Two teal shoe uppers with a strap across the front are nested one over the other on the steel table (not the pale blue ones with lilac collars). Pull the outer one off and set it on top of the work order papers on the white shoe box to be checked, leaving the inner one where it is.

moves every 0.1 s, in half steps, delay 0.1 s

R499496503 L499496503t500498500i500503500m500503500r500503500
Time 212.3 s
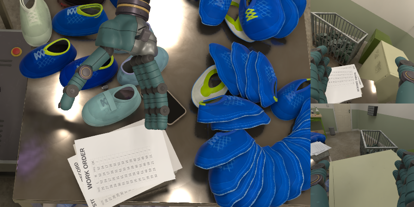C566 R312790314582529450449495414202t500381732i537616735m500616735r463616735e231661398 L484793374482530406410457503202t500620732i537383734m500383734r463383734e466660460

Lt500507495
Lt500487505i500514504m500514504r500514504
Lt500480507i500514504m500514504r500514504
Lt500480508i500514504m500514504r500514504
Lt500479506i500514503m500514503r500514503
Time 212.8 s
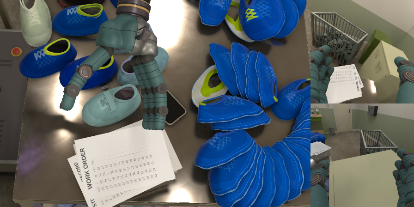C566 R312790314582529450450495414202t500381732i537616735m500616735r463616735e231661398 L484793374482530406410457503190t500612734i537394737m500394737r463394737e466660460

Lt500479506i500514503m500514503r500514503
Lt500479505i500514503m500514503r500514503
Lt500479504i500514502m500514502r500514502
Lt500479503i500514502m500514502r500514502
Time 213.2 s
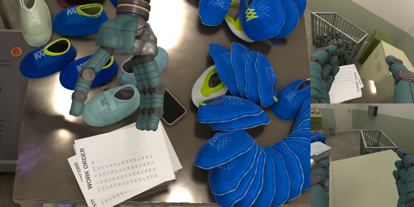C566 R312790314582529450450495414202t500381732i537616735m500616735r463616735e231661398 L484793374482530406410457503150t500589742i537410741m500410741r463410741e466660460

Lt500478502i500514501m500514501r500514501
Lt500480501i500514501m500514501r500514501
Lt500485500i500514500m500514500r500514500
Lt500489499i500514500m500514500r500514500
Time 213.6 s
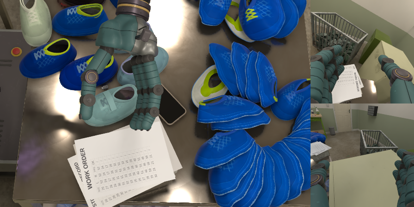C566 R312790314582529450450495414202t500381732i537616735m500616735r463616735e231661398 L484793374482530406410457503110t500565745i537427743m500427743r463427743e466660460

Lt500490499i500514500m500514500r500514500
Lt500490498i500514499m500514499r500514499
L495494504t500491498i500513499m500514499r500514499
L495492504t500492497i500510498m500514498r500514498
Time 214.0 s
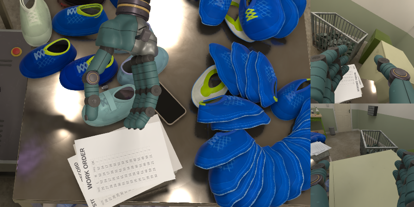C566 R312790314582529450450495414202t500381732i537616735m500616735r463616735e231661398 L484793374482530406410457503077t500551743i537446742m500446742r463446742e466660460

L495492504t500492497i500508498m500514498r500514498
Lt500492497i500506498m500511498r500514498
Lt500491497i500505498m500508498r500514497
Lt500491496i500505498m500506498r500514497
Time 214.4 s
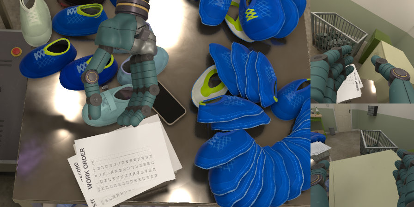C566 R312790314582529450449495414202t500381732i537616735m500616735r463616735e231661398 L483792374482530406410457503054t500543740i537455740m500460740r463461740e466660461

L499496503t500492496i500505498m500504498r500513496
L503504520506500498500t500492496i500505498m500504498r500513496
L511516543512500498500t500492496i500504498m500504498r500513496
L518526568520498497500t500493496i500504498m500504498r500513495
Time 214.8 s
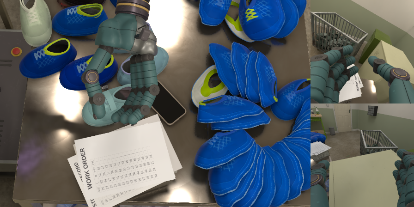C566 R312790314582529450449495414202t500381732i537616735m500616735r463616735e231661398 L484793375482531407410458503038t500533736i537461738m500466738r463477736e466659461

L521534584527498497500i500504498m500504498r500513495
L519536591529498498500i500503498m500503498r500512495
L519540591531498498500r500512494
L519542591530498496500r500512494
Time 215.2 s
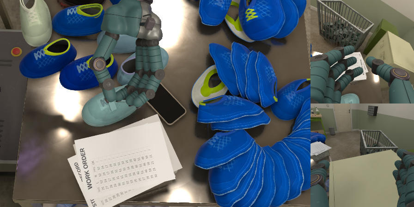C566 R312790314582529450449495414202t500381732i537616735m500616735r463616735e231661398 L488800390484546412409459495027t500526732i537465735m500471735r463492730e463656464

L519546591532498495500r500512494
L521548590533498497500r500512493
L520550586533498497500r500510494
L518554583532498495500r500507495
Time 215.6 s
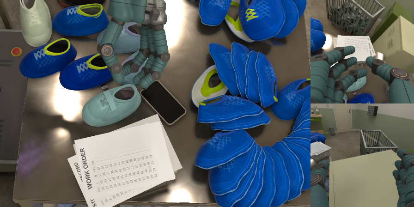C566 R312790314582529450450495414202t500381732i537616735m500616735r463616735e231661398 L492811409487563423408463485025t500526732i537466735m500472735r463507723e461653465

L518560581532496495500r500505496
L518566576533496497500r500503496
L518572568533498497500r500503496
L513578550532498495500r500502496
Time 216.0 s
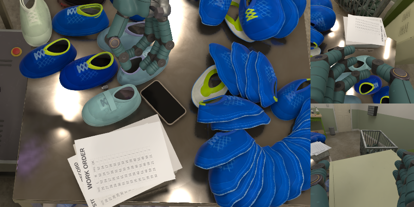C566 R312790314582529450449495414202t500381732i537616735m500616735r463616735e231661398 L496824425490577438408469476025t500526732i537466735m500472735r463514717e462655464

L508580533530498496500r500502496
L502572512526498495500r500502496
L499558496522498496500r500502496
L497534491516498497500r500502496
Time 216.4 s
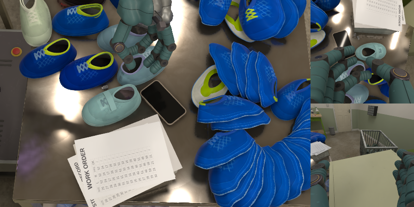C566 R312790314582529450449494414202t500381732i537616735m500616735r463616735e231661398 L499842433492589454408476469025t500526732i537466735m500472735r463518711e467662458

Lr500502496
Lr500502496
Lr500502496
Lr500502496
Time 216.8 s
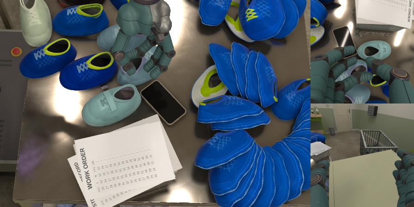C566 R312790314582529450449495414202t500381732i537616735m500616735r463616735e231661398 L499845432494591459408479468025t500525732i537466735m500472735r463520707e467662456

L498498501r500502496
Lr500502496
L498498501r500502496
L498498501r500502496
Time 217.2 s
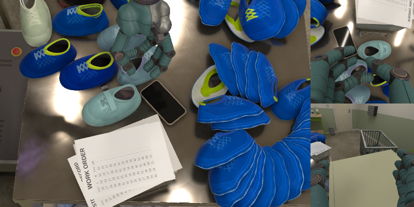C566 R312790314582529450449495414202t500381732i537616735m500616735r463616735e231661398 L499845432494591459408479468025t500525732i537466735m500472735r463522701e467662456

Lr500501496
Lr500501497
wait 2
L494520494
L490544484
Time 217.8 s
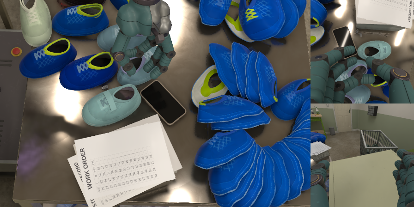C566 R312790314582529450449495414202t500381732i537616735m500616735r463616735e231661398 L499845432494591459408479468025t500525732i537466735m500472735r463524697e468663455

L488564477500502500500
L492564477499502498500
L490556478
L491544482
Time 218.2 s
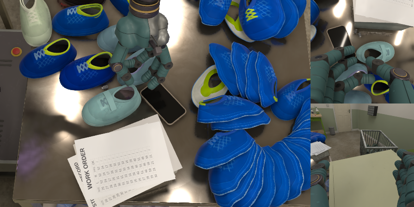C566 R312790314582529450449495414202t500381732i537616735m500616735r463616735e231661398 L497859427493591459407478469025t500525732i537466735m500472735r463524697e474674452

L493530486
L495520493
L499508496
hold
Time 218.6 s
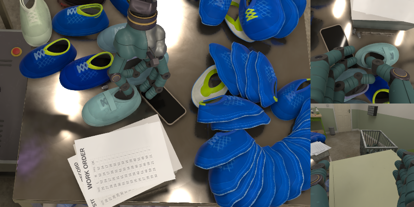C566 R312790314582529450449495414202t500381732i537616735m500616735r463616735e231661398 L496865424493591459407479469025t500525732i537466735m500472735r463524697e477678451

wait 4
L497496503
hold
hold
hold
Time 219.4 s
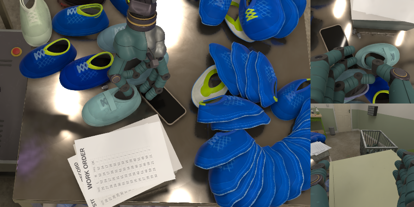C566 R312790314582529450449495414202t500381732i537616735m500616735r463616735e231661398 L496865424494591459407479469025t500525732i537466735m500472735r463524697e477678451

Lt500490500m500513496
hold
Lm500513496
Lm500512495
Lm500512495
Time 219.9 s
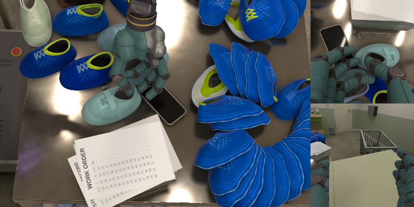C566 R312790314582529450449495414202t500381732i537616735m500616735r463616735e231661398 L496865424494591459407479469008t500518732i537466735m500482732r463524697e477678451

Lm500512495
Lm500512494
Lm500512494
Lm500512494
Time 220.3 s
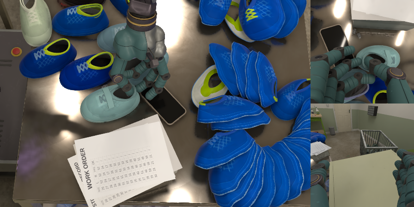C566 R312790314582529450449495414202t500381732i537616735m500616735r463616735e231661398 L496865424494591459407479469003t500519733i537466735m500487730r463524697e477678451

Lm500512494
Lm500512494
hold
Lm500512494
Lt500506499
hold
Lm500512494
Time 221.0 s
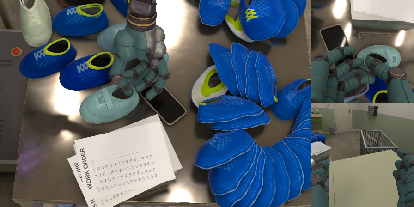C566 R312790314582529450449495414202t500381732i537616735m500616735r463616735e231661398 L496865424494591459407479469002t500524733i537466735m500493726r463524697e477678451

Lm500511494
Lm500511494
Lm500511494
Lm500511493
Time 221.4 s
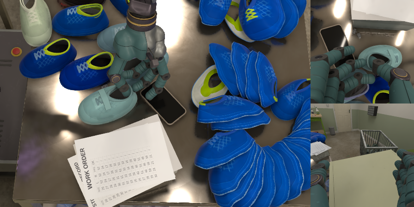C566 R312790314582529450449495414202t500381732i537616735m500616735r463616735e231661398 L496865424494591459407479469000t500529733i537466735m500500723r463524697e477678451

Lm500511493
Lm500511493
Lm500511493
Lm500511493
hold
hold
Lt500506498m500510493
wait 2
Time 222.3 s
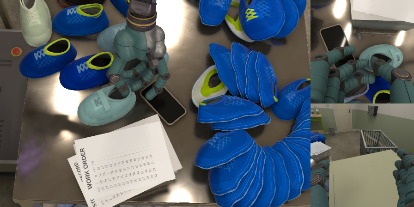C566 R312790314582529450449495414202t500381732i537616735m500616735r463616735e231661398 L496865424494591459407479469000t500534733i537466735m500507718r463524697e477678451

Lm500507494
hold
Lm500505495
Lm500505495
Lm500505495
Lm500505495
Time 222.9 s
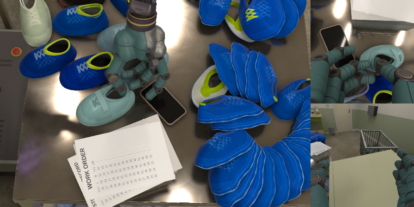C566 R312790314582529450449495414202t500381732i537616735m500616735r463616735e231661398 L496865424494591459407479469000t500539732i537466735m500512713r463524697e477678451

Lm500505495
hold
hold
Lt500513500m500493506
hold
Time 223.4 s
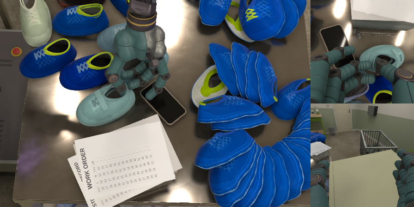C566 R312790314582529450449495414202t500381732i537616735m500616735r463616735e231661398 L496865424494591459407479469000t500539732i537466735m500514710r463524697e477678451

Lm500493506
Lm500495505
Lm500496504
Lm500497504
